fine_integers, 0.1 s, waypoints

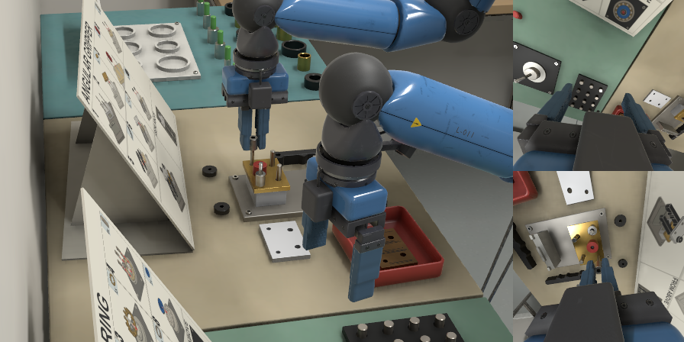R 541 -197 95, 0 0 -100, 100 0 0, 15. L 534 217 163, 0 0 -100, 24 -97 0, 94. Base. Camera 819 961 770, -20 -83 -52, -98 22 4
54085,-19742,9463,-22180,-22240,9,1470,53392,21665,16252,31155,3803,-37,9400,0,0,0

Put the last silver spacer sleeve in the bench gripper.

54087,-19739,9194,-22188,-22241,-50,0,53380,21615,16220,31154,3803,-37,9400,23,-8,3
